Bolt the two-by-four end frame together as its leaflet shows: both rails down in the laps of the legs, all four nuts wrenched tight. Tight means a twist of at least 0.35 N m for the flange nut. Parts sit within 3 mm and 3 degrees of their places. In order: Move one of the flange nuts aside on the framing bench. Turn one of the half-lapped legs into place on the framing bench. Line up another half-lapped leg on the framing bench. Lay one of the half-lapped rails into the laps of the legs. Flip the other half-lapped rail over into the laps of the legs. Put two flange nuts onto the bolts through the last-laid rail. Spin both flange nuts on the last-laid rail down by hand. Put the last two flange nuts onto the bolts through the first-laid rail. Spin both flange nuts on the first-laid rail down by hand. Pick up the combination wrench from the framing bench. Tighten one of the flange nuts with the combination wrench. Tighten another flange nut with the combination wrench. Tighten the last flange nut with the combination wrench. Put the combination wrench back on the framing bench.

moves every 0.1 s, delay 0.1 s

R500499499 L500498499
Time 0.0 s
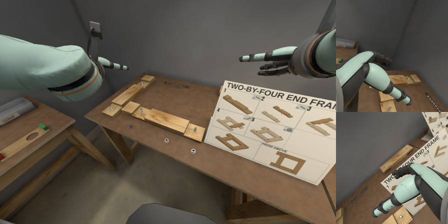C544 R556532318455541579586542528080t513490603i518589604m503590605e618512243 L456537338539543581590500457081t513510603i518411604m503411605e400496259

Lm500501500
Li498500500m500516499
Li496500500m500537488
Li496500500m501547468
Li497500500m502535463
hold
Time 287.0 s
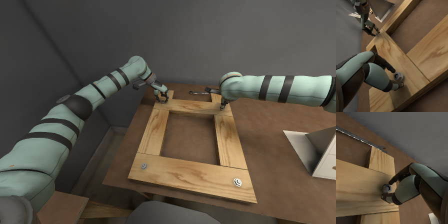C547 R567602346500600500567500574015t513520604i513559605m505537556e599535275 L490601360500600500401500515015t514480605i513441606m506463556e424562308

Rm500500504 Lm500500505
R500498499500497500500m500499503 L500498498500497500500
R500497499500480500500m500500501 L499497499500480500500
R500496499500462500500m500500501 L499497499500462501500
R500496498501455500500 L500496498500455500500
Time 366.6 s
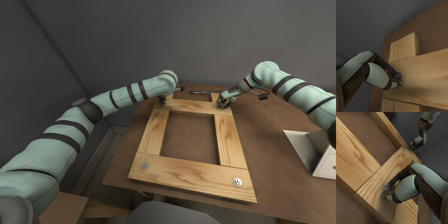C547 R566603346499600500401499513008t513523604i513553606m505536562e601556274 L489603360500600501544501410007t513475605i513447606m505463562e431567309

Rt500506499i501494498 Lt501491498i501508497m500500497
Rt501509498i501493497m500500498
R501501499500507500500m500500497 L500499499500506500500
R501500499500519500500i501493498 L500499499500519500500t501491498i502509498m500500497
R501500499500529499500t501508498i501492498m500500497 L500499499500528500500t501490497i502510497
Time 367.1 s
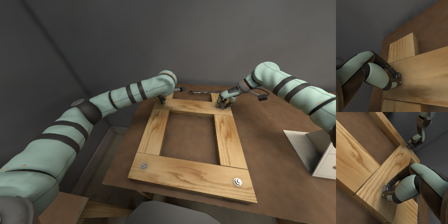C547 R566603347499600500402499521006t512524604i513550605m505536560e602556274 L489603360500600500537500407005t513474604i513448605m505463560e430567308

R501500499500532499500t501509498i501491498 L500499500500531500500t501489497i502512497
R501500499500532500500t502510498i502490497m500500497 L501499500500532500500t501488496i502513495m500500497
R501501499500532501500t502512497i502488496e512484489 L501499500500532500500
R501501499500533501500 L501499499500531499500
R501500498500533500500t503513496m500500498 L501499499500531499500i501512496m500500498
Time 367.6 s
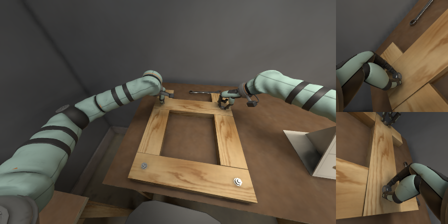C547 R567603347500600500431500572005t512525604i514549605m506537556e613550265 L490603360499600500478500402005t513473604i514449605m505463555e419570305

R501500498500532500500 L501499499500532500500
R501501499500532500500 L501498499500532500500
R501501498500532500500t504512497m500501498 L501498499501531500500m500499498
R501500498500532500500 L501499500501531500500
R501501498500533500500 L501499499500532500500
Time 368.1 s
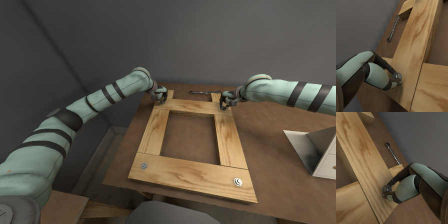C547 R567603347500600500485500599005t512525604i513550606m506537554e613540264 L490603360499600500427500432005t513474604i513449605m505462553e414571302

R501501498500533500500 L501498499500531500500
R501501498500532500500 L501498499500531500500
R501501498500532500500 L502499498500532500500
R501501498500532499500 L502499498501532500500
R500501498500532499500 L501499498501531500500
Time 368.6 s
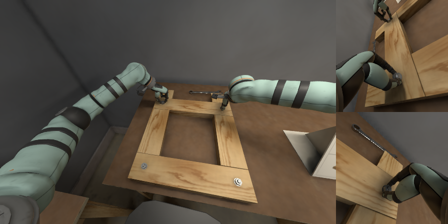C547 R567603347499600500544500590006t512525604i514549606m506538553e606537270 L490603360500600500401500487006t513474604i513450605m505462552e419572304

R500500498500527500500 L501499498500525501500
R500500498500514500500 L502499498500513501500
hold
hold
R501498499 L501498498500500500500
hold
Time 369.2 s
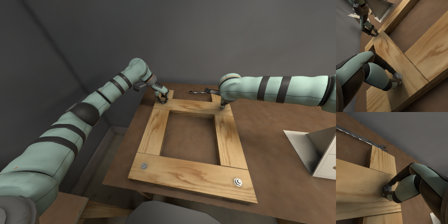C547 R567603346500600500569500573006t512525604i514550606m506538553e599535275 L490603359501600500401501516006t514475605i513450605m505462552e427570307

hold
hold
R500499498t503511497i501490497 Lt500488496i502509497
Rt502505499i501495499 Lt500494499i501504499
Rt500499500i501500500 Lt500501500i500499500
Ri500501500
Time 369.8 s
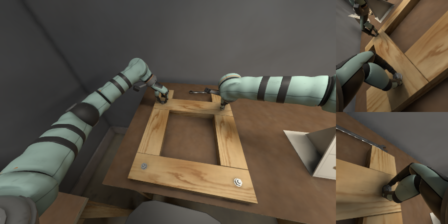C547 R567603346500600500569500573006t513525605i513550606m506538553e599535275 L490603359501600500401501516006t514475605i513450605m505462552e427570306

Rt500498500i500501500 Lt500501500i499498500
Rt500498500i499502500 Lt500501500i499497500
Rt500496500i499504500 Lt501503500i500496500
Rt500496500i499508499m500500502 Lt500504499i500494500m500501504
Rt500498500i499509499m500499506 Lm500501503
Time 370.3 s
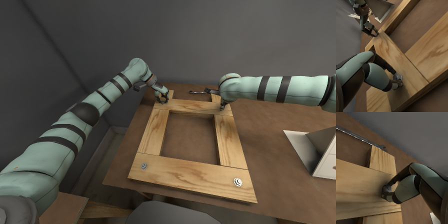C547 R567603346500600500569500573009t512523605i513552606m506538553e599535275 L491603359501600500401501516011t513478605i513447605m505462552e427570307

Ri500508499m500499504 Lt499500500m500501506
R500498499500499500500i500503500m500500505 Lm500500503
R500498499500486500500i500499501m500500504 L499498499500485501500m500499504
R500498499500467500500i500497501m500500504 L499497500500466501500m500499503
R499498498500455500500i500500501 L499496499500456500500m500500502
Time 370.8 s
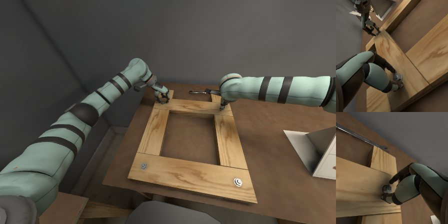C547 R567603346500600500562500578016t512520605i513561605m506537560e600536274 L490603359500600500400500506015t513480605i513442605m505463558e424570306

R499499498500452500500i500498500 L499497498500453500500m500500502
R500499499501452501500 L500499498500453500500
R500499499500452501500 L500499499500453499500
R500499499500452501500 L500499499500453499500m500500501
R500499500501452501500 L499499499500453500500e513499506
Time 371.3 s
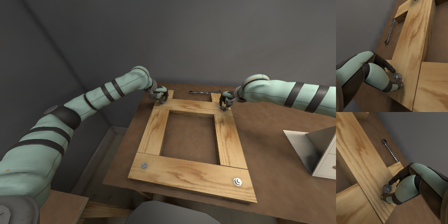C547 R567603346501600499479501598015t512520605i512559606m506537562e613541265 L490603360499600500432499427015t513480605i513442605m505463561e413568303

R500499500501452501500 L499498499500453500500
R499499499500452501500 L499499499500452500500
R499499499500452501500 L500499499500452501500m500500501
R498500499500453501500 L500500499500453501500
R498501498500466501500 L499500498500467501500
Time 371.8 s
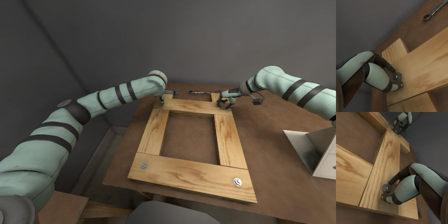C547 R567603347500600500409500542015t512520605i512558606m506537562e608554269 L489603360501600500516500401015t513480605i513442605m505463562e423566307

R498500498500486500500 L499499498500487501500
hold
hold
Rt499502500i500498500 Lt500498500
Rt500505500i501494500 Lt500494500i500504500
Rt500506500
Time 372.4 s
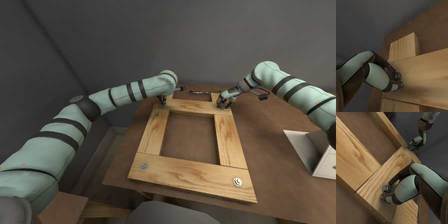C547 R566603346499600501401499513015t513520605i512558606m506537562e601556274 L489603360500600501544500410015t513480605i513442605m505463562e430564309

Rt500506500i501493500 Lt500494500i500505500
Rt500505500i501493500 Lt500494500i500505500
Rt499506500i500493500 Lt500494500i500505500
Rt500504498i500495498 Lt500496499i500503499
Rt501508497i501492496m500500498 Lt500492497i501506498m500500498
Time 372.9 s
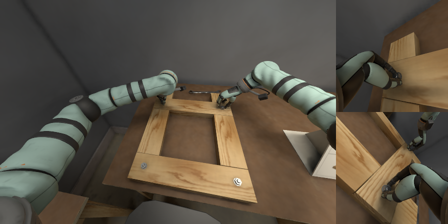C547 R566603347499600501401499513007t513524605i513552607m506537562e601556274 L489603360500600500544500410007t513474605i513446606m505463562e430564309

R500501499t501509497i501492496m500500497 Li501507498m500500497
R500501499499510499500t501512497i502489497 L500500499500509500500t500489497i501510498
R500500499499523499500t501513497i502488497m500500497 L500499499500522500500t501488497i502510497m500500497
R500500499500530500500 L500499500500530500500t501487496i502511496
R501501499500532500500t503514496i502487495m500500497 L500500500500532500500t501487496i502513496m500500497
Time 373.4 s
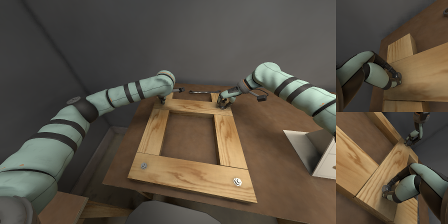C547 R566603347500600500404500529005t512525604i513550606m506537559e605556272 L489603360500600500529500404005t513472605i513448606m505463559e427566308

R501501499500532500500 L500499500500532500500
R500501499500532500500 L500499500500532499500
R500501499500532500500m500500498e507481493 L500499500500532499500m500500498
R501501499500532500500 L500499500500532499500
R501501498500532500500 L501499500500531499500
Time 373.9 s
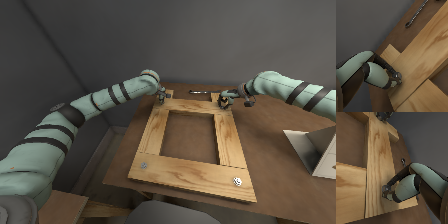C547 R567603347500600500438500578005t511525605i514549605m506537556e613548264 L490603360499600500469500405005t513473605i513448606m505463556e416568304

R501501498500532500500t504514496i502487496m500501498 L501499500501531500500m500500498
R500501499500532501500 L501499500501532500500
R500501499500532500500 L501499499500531500500
R500501498500532500500 L501499499500531500500
R500501498500532500500 L501499500500532500500
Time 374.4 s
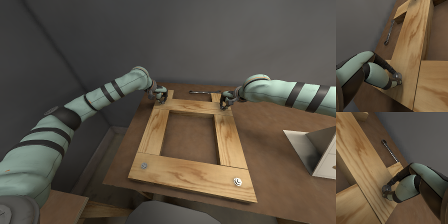C547 R567603347500600500493500600005t511526605i514550606m506538553e612540266 L490603360499600500420500440005t513473605i513449605m505463554e413569303

R500501498500532500500 L502499499500532500500
R500501498500532500500 L502499499500531500500
R500501498500532500500 L502499498500531500500
R500501498500531500500 L502499498500531500500
R500501499500522499500t505514496 L502499498500522500500
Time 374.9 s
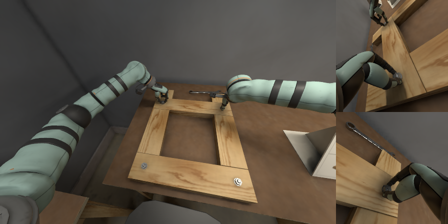C547 R567603347499600500551500586005t512526605i514550606m506538553e604538272 L490603360500600500400500496005t514474605i513449605m505463554e421570305

L502499498500510501500
R499501498500503500500
Lt498485495i502510496m500499499
hold
R500499499500500500500 L500498499
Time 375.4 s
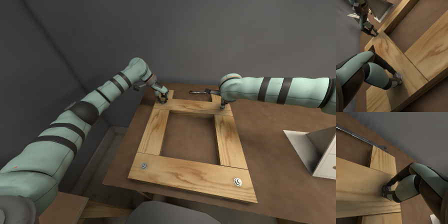C547 R567603346500600500567499574005t512526605i514550606m506538553e600537275 L490603360500600500401500516005t514474605i513450605m505462553e427569307

hold
hold
hold
R500499499
L500498499
hold
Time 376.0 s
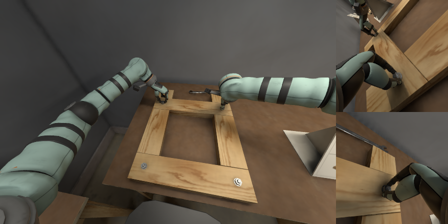C547 R567603346501600500567499575005t513526605i514550606m506538553e600537275 L490603360500600500401500516005t513473605i513449605m505462553e426569307

Rt505514496
hold
Rt503509498i500492498 Lt500492498i501507498
Rt500502500i500499500 Lt500499500i500501500
Rt499499500i500501500 Lt500501500i500499500
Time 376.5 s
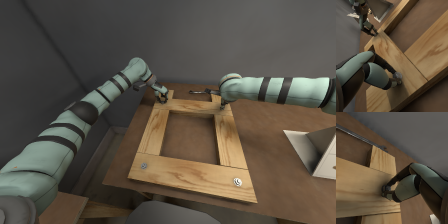C547 R567603346500600500567499574006t514525605i514550606m506538553e600537275 L490603360500600500401500516005t513473605i513448605m505462553e426569307

R500499499t500499500i501501500 Lt500501500i500498500
Rt500498500i500502500 Lt500502500i500498500
Rt500498500i500503500 L500499498t500502500i500498500
Rt500493499i499509499m500499503 Lt500506499i500496500m500501503
Rt500496500i499509499m500499506 Lt500504499m500501506
Rt500499500i499508499m500499506 Lm500502506
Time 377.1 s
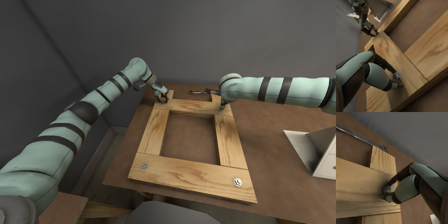C547 R567603346500600500567500574014t513520605i514556606m506537555e599537275 L490603360500600500401500516013t513478605i513444605m505462554e426569307

Rt500501500i499502500m499500505 Lm500501506
R500498499500492500500i499499500m499500504 L500498499500492500500i499499500
R499498499500474501500t500501499i500497500 L501497499500473500500
R499498498500459501500 L501497499500459500500m500499502
R500498498500454500500 L500497498501454500500
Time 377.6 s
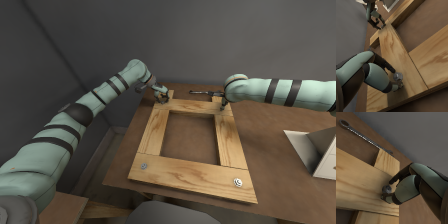C547 R567603346500600500552500585016t513520605i512560605m505536561e603538272 L490603360499600500400499497014t513480604i513442605m505464561e422569305

R500499499501453500500 L499498498501453500500m500500501
R500499499501452501500 L499498499500453499500
R500499500500452501500 L500499499500453499500
R500498500500453501500 L500499499500453499500
R500498500501453501500 L499499499500453499500
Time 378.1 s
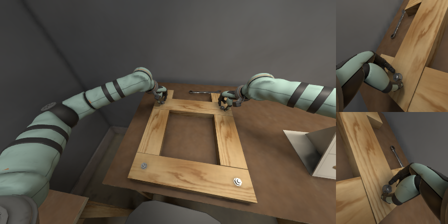C547 R567603347501600499458501591015t513520604i513558605m505536562e614544264 L490603360499600500448499415015t513480604i512441605m506464562e413566303

R500499500501453501500 L500498498500452500500
R499499499500453501500 L500499498499452501500
R499500498500452500500 L499500499499452501500
R499501498500460500500 L499500499500460501500
R498500498500479500500 L499499498500479501500
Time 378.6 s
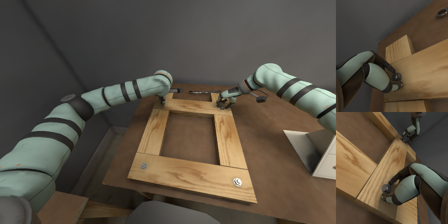C547 R566603347500600500403500524014t513520604i513558605m505536562e606556271 L489603360501600500534500406015t513480604i512442605m506464562e425563308

Rt500499500 L499499498500494501500
Rt500503500i500496500
Rt501508499i501492499m500500498
R500500499t501512498i501489497m500500497 Lt499496500i500505500
Rt500511498i501489497
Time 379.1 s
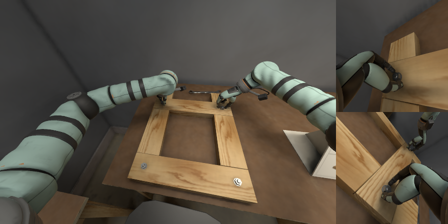C547 R566603346499600500401499513009t513524604i513554605m505536561e601557274 L489603360500600500544500410015t513480604i513442605m506464562e430561309

Rt500509498m500500497 Li500506500
Ri501493498 Lt500496501i501507500
R499500499500500500500t500509498m500500497 Li501506500
Ri501492498 Lt500496500i501506500
Rm500500497 Lt500498499i500505499
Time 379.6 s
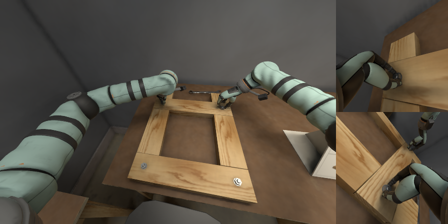C547 R566603347499600500401499513005t513526604i513551604m505537557e601557274 L489603360500600500544500410007t513475605i513448606m506464562e430561310

Lt500493498i501509497m500500499
Rt500510497i501492497m500500498 Lt501489496i502513495m500500497
Lt501487496i502514495
R500500499500505499500m500501499 L500500498500505500500m500500497
R500500499500518499500e513496491 L500500499500517500500m500500497
R500500499500528500500 L500499499500527500500
R500500499500531500500 L500499499500531500500m500500497
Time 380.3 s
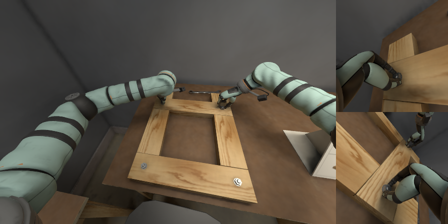C547 R566603347500600500403500525005t512526604i513550604m505537553e604556272 L489603360500600500534501406005t513474604i513449606m506463559e428562309

R500500499500532500500 L500499499500532500500
R500499499500532501500t503510498i501492498 L500499500500532499500
R500499499501532501500e509482492 L500499500500531499500t500489497m500500498
R500500500501532500500 L501499499500531500500
R500500499500531500500t504510497 L501499499500532500500
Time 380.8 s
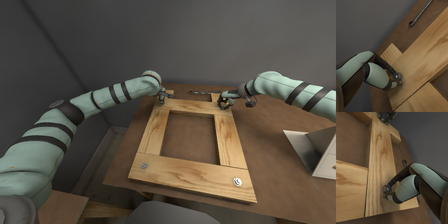C547 R567603347500600500435500576005t511526604i513551604m505537553e613549265 L490603360500600500475500403005t513473604i513449606m506463555e416565305

R501500499500531500500 L500499500500531499500m500499498
R501500499500531500500 L501499500500531499500
R500500499500531500500 L501499499500531500500
R500500499500532500500 L501499499500531500500
R501500499500532500500 L501499499500531500500
